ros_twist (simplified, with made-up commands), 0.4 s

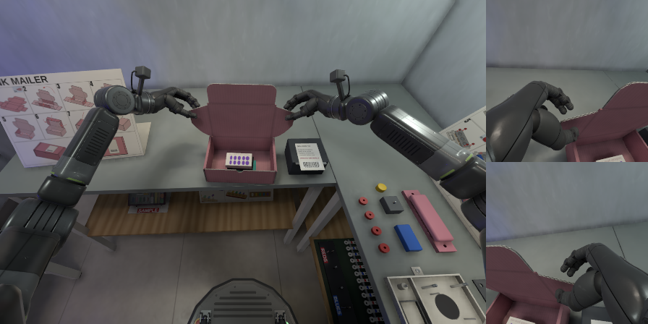R 609 -147 968, 10 76 -64, 99 -13 0, 30, tips 15 24 124, 24 69 125, 6 69 126, -10 40 66, -22 39 60. L 621 156 967, 4 -76 -65, -100 -5 0, 30, tips 15 -24 124, 24 -69 125, 6 -70 125, -10 -40 66, -21 -39 60. Base. Head 0 50. Camera 87 0 1383, 61 0 -79, 0 -100 0

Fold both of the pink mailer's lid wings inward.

right_twist: {linear: {x: 0.000, y: 0.000, z: 0.000}, angular: {x: 0.00, y: 0.00, z: 0.00}}
right_gripper: {position: 0.012}
right_thumb: {thumb_x: 0.000, thumb_y: 0.015, thumb_z: 0.000}
right_index: {index_x: 0.000, index_y: -0.017, index_z: 0.000}
right_middle: {middle_x: 0.000, middle_y: -0.020, middle_z: 0.000}
right_ring: {ring_x: 0.000, ring_y: 0.000, ring_z: 0.000}
right_little: {little_x: 0.000, little_y: 0.000, little_z: 0.000}
left_twist: {linear: {x: 0.000, y: 0.000, z: 0.000}, angular: {x: 0.00, y: 0.00, z: 0.00}}
left_gripper: {position: 0.016}
left_thumb: {thumb_x: 0.000, thumb_y: -0.012, thumb_z: 0.000}
left_index: {index_x: 0.000, index_y: 0.018, index_z: 0.000}
left_middle: {middle_x: 0.000, middle_y: 0.013, middle_z: 0.000}
left_ring: {ring_x: 0.000, ring_y: 0.000, ring_z: 0.000}
left_little: {little_x: 0.000, little_y: 0.000, little_z: 0.000}
cmd_vel: {linear: {x: 0.000, y: 0.000}, angular: {z: 0.000}}
head: {pan: 0.00, tilt: 0.00}
